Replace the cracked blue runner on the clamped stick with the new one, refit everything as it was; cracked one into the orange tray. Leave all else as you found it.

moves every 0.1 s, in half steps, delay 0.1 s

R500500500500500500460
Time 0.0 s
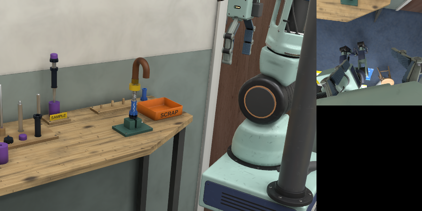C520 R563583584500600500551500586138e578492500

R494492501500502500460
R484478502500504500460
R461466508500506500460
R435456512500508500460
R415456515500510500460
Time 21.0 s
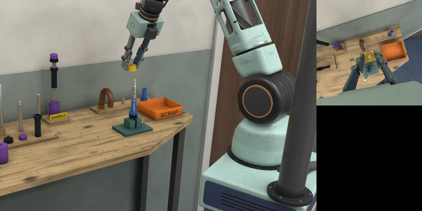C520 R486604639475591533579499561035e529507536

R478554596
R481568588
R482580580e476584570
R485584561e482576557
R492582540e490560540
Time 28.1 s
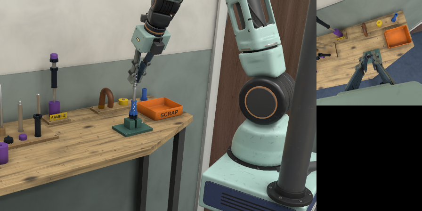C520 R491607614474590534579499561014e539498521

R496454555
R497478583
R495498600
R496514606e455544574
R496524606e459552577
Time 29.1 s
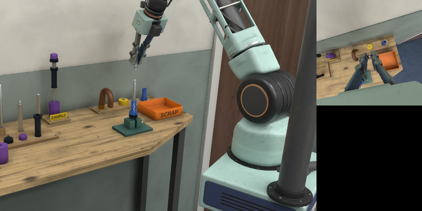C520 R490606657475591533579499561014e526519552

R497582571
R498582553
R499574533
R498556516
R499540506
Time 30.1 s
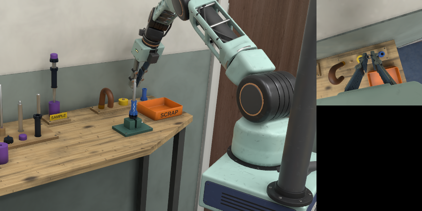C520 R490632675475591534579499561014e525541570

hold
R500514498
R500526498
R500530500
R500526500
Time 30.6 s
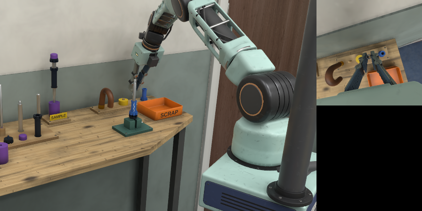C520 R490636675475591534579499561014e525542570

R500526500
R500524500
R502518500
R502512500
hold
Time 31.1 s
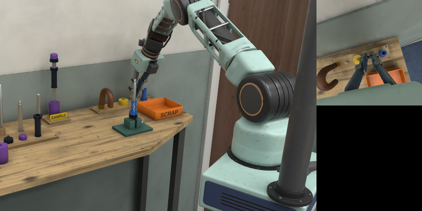C520 R490642674475591534579499561014e525545571

hold
R500500500500500500517
hold
hold
hold
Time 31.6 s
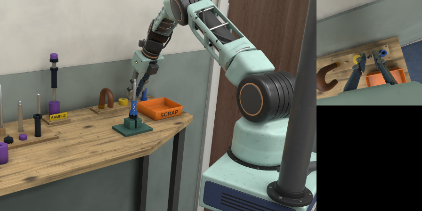C520 R490642674475591534579499561031e525545572

R500496500
R500474500
R500448498e496478484
R500424490
R499410480
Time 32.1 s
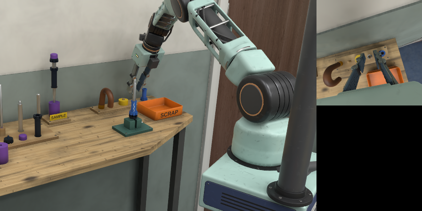C520 R490635674475590534579499561032e524542570

R500408462
R501418443
R501430427
R502440419
R502452411
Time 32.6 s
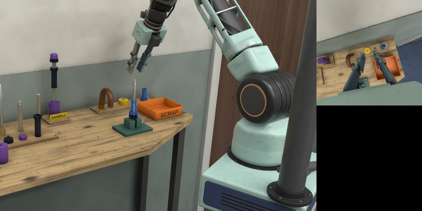C520 R490613660474590535579499561032e526524556

R502462407
R503470402
R503478398
R503486398
R503496398
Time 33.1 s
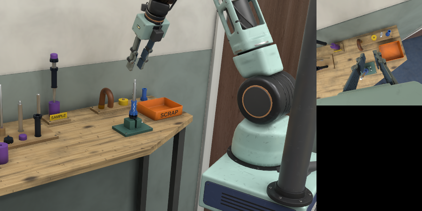C520 R491604634474590535579499561032e531506535

R504514404e521470438
R504536418e512482458
R501568451
R500592484
R500594500
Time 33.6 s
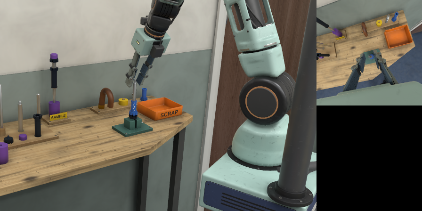C520 R491614614474590535579499561032e536500522

R502580500
R502554500
R500532500
R500516500
R500510500
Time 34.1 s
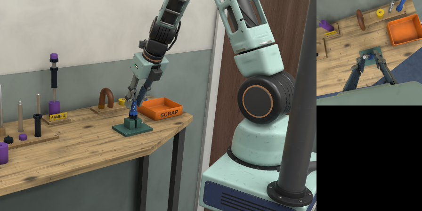C520 R491630614474590534579499561032e532505532

hold
hold
R500500500
hold
R500500500500500500479
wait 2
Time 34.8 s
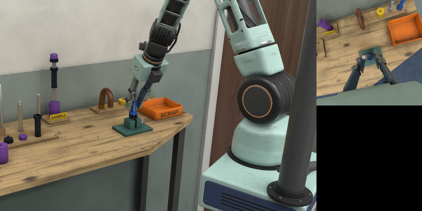C520 R491631614474590534579499561029e532505533

hold
R500498500
R500486500
R500468500
R500444500
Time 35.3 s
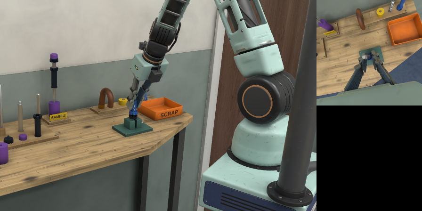C520 R491630614474590534579499561017e532505532

R500424500
R500414500
R500414500
R500418500
R503422506
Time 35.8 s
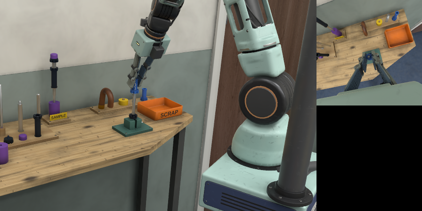C520 R491610614474590534579499561018e537499522

R515444534
R532468566
R544498586
R546518592
R546534592e476534570
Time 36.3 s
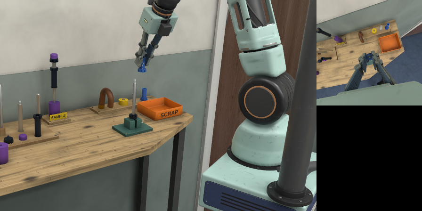C520 R497598626475591533579500561017e539500525

R546546590
R543558584
R542568577
R534580564
R526586551
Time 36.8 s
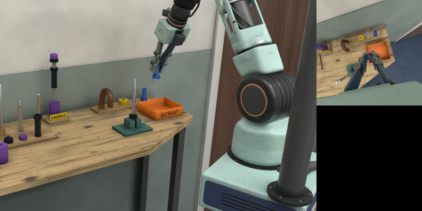C520 R510611649475591533579500561017e535511546

R517584534
R511574519
R505552507
R500532502
R500518500
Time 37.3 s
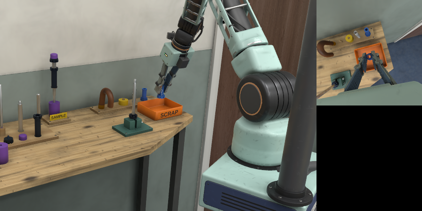C520 R515631658475591534579499561017e535521560

R500510500
R500504500
hold
hold
hold
R500520500
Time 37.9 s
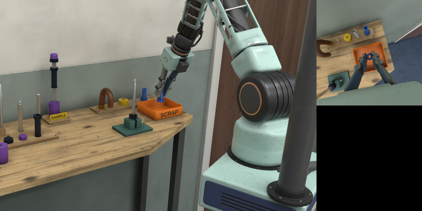C520 R515634658475591534579499561017e536522561

R500538500
R500544500
R500534500
R500524500
R500514500
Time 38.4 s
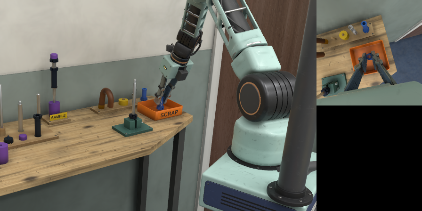C520 R515642658475591534579499561017e536526564

R502506500
hold
hold
R500500500500500500512
hold
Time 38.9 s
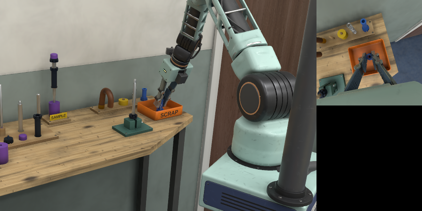C520 R515644658475591534579499561017e536526565

hold
hold
R500496500
R500478500e490492489
R497460505
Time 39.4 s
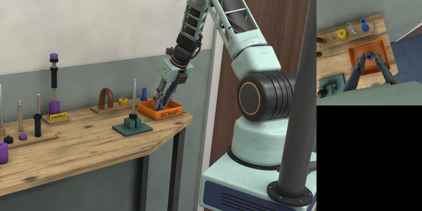C520 R515644658475591534579499561030e536526565

R479450532
R461452563
R446472583
R443494588
R451520576
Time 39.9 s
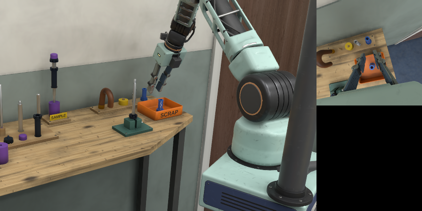C520 R507632669475591534579499561030e531532566

R464534558
R481540531
R494536511
R500524502
R502516500
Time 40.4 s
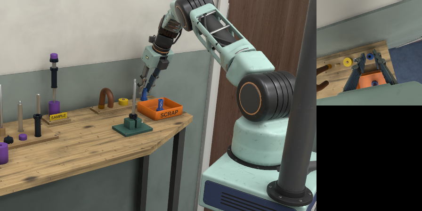C520 R499640682475591534579499561030e528549576

hold
R500502500
hold
hold
R500500500500500500481
hold
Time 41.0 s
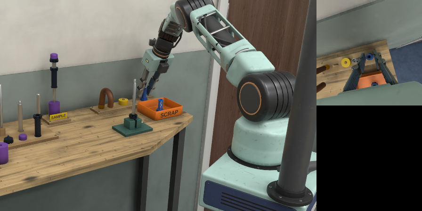C520 R499642682475590534579499561030e528550576

hold
hold
hold
hold
R500484500
R500458500
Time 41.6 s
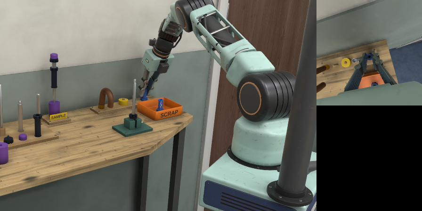C520 R499642682475590534579499561017e528550576

R499432496
R498414490
R497408478
R495404464e491438457
R494408448
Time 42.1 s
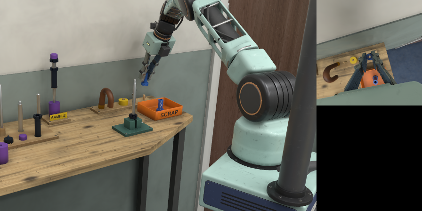C520 R499624679475590535579499561017e529539571

R492416434
R490428425
R489436415
R490446408
R489454403
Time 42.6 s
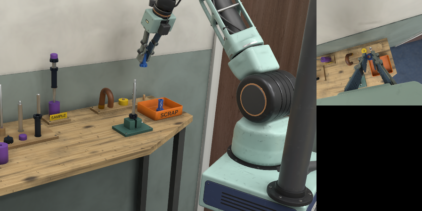C520 R497602661474590535579499561017e528519553

R489464399
R488470397
R488478395
R488488393
R489498403
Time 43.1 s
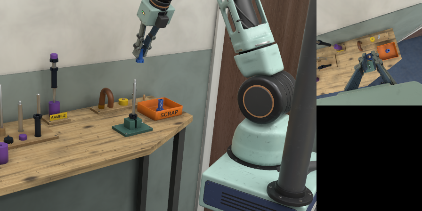C520 R493593634474590535579499561017e534502529

R492508420
R493514442
R497516466
R500516484
R499512494
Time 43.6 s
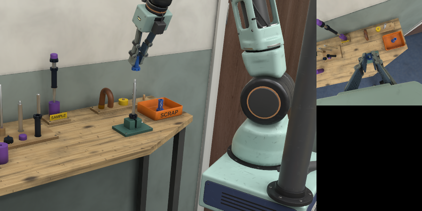C520 R491595615474590535579499561017e541496517

hold
R500502500
hold
hold
R500516500
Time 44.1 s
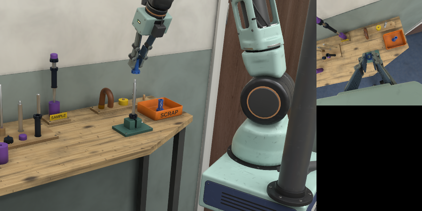C520 R491596614474590534579499561017e541497517

R500530500e482506503
R500532500e483508505
R500526500
R502524500
R500520500
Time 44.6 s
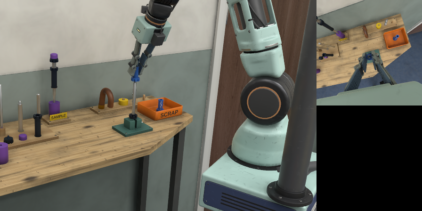C520 R491603614474590534579499561017e538498519

R500514500
R500508500
R500504500
hold
hold
R500518500
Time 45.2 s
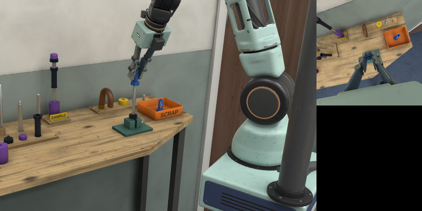C520 R491606614474590534579499561017e537499520

R500538500
R500564500
R500578500
R500580500
R500568500
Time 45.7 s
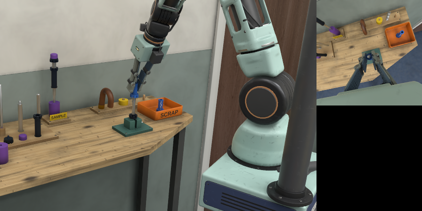C520 R491619614475590534579499561017e533502525

R502548500
R500530498
R500516498
R500510500
hold
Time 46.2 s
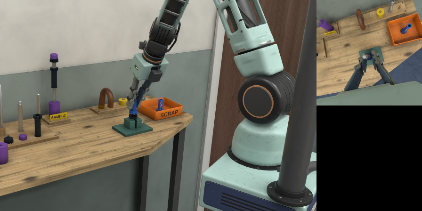C520 R491631614474590534579499561017e531505532

hold
hold
R500500500500500500511
hold
hold
hold
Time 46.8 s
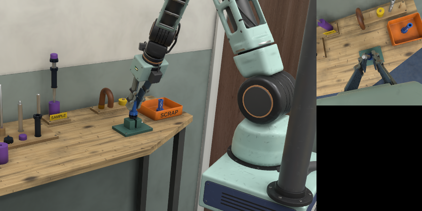C520 R491631614474590534579499561023e531505533

hold
hold
R500492500
R500478500
R500456500
R500432500
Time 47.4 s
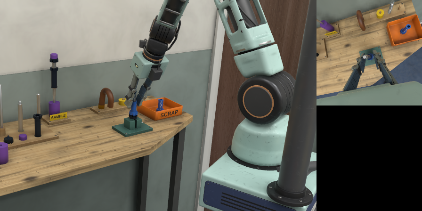C520 R491628614474590534579499561029e531505531

R498416500
R500410500
R499424520
R499448557
R497474587
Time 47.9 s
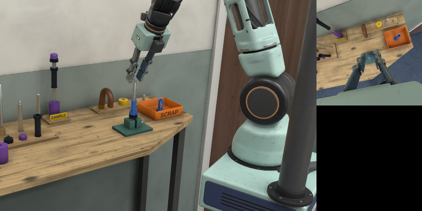C520 R491607617474590534579499561029e536499522

R497496600e459538561
R495510602
R495518602
R497526602
R497534600
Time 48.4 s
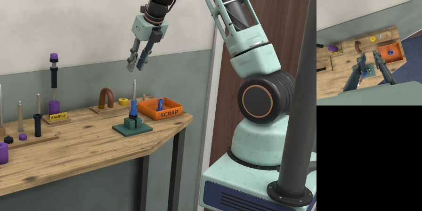C520 R490607641475591533579499561029e527510539

R496542594
R498550589
R498562581
R497576571
R498582555
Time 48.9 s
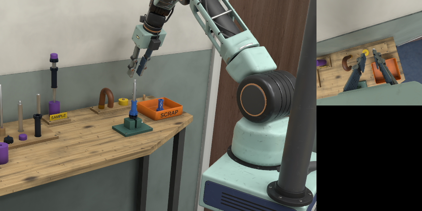C520 R490621668475591533579499561029e523530560

R499582535
R498570516
R499552506
R500534500
R500522500
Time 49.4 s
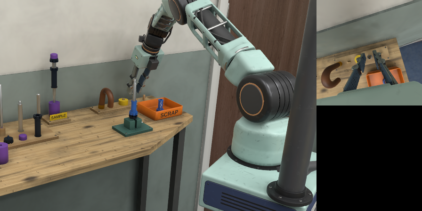C520 R490639675475591534579499561029e523544570

R498514498
R500510500
hold
R500502500
hold
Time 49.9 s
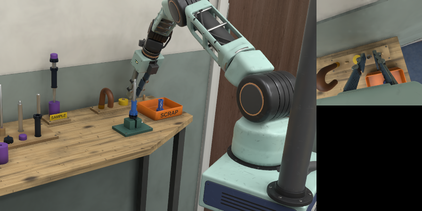C520 R490642675475590534579499561029e523545571

hold
R500500500500500500480
hold
hold
hold
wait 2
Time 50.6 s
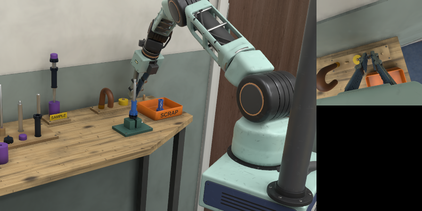C520 R490642675475590534579499561014e523545571

R500486500
R500460500
R499430496e497470482
R498410490e498460474
R501402480e501448465
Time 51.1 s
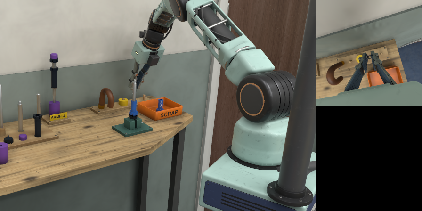C520 R490634674475590534579499561014e523542569

R503400465
R502402447
R502412431
R502424419
R502434411
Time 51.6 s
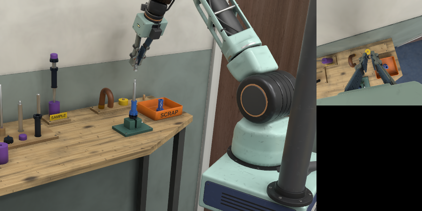C520 R490606661474590535579499561014e525523555

R502446405
R503456398
R504466392
R503476390
R502490396
